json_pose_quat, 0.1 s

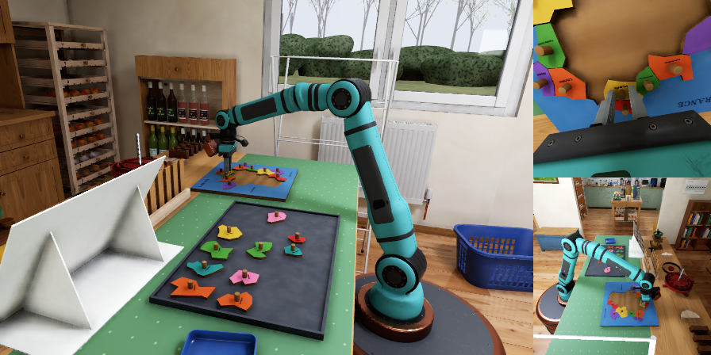R 768 -344 31, 0 0 -100, 3 100 0, 24. Camera 349 1089 527, 16 -93 -33, -98 -18 4
{"arm": {"position": [0.768, -0.344, 0.031], "rotation": [0.001, 0.017, 1.000, 0.000], "gripper": 0.024}}

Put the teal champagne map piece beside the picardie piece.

{"arm": {"position": [0.768, -0.343, 0.039], "rotation": [0.001, 0.017, 1.000, -0.001]}}
